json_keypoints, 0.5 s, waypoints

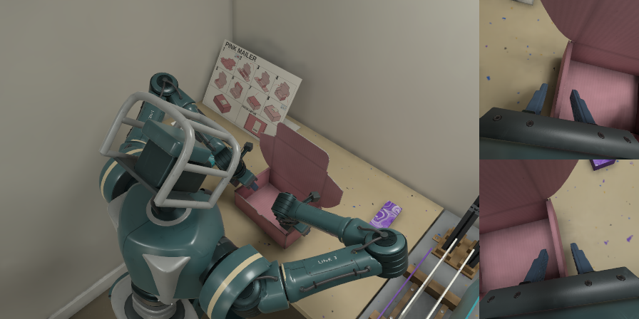R 409 -111 65, 46 0 -89, -1 -100 -1, 45. L 414 126 67, 48 -2 -88, -2 -100 1, 45. Base. Camera -222 -492 1089, 48 51 -71, 73 -68 1
{"right": {"points": [353.3, -110.5, 171.6, 409.2, -78.3, 65.4, 408.2, -142.9, 64.9]}, "left": {"points": [356.8, 127.8, 172.6, 413.2, 93.4, 67.4, 414.7, 158.0, 66.9]}, "base": [0.0, 0.0, 0.000]}

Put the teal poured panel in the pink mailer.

{"right": {"points": [366.9, -196.8, 230.0, 395.0, -146.0, 113.2, 396.3, -248.1, 113.7]}, "left": {"points": [381.6, 210.9, 230.2, 407.6, 160.2, 112.9, 404.2, 262.3, 112.5]}, "base": [-0.1, 0.0, 0.000]}
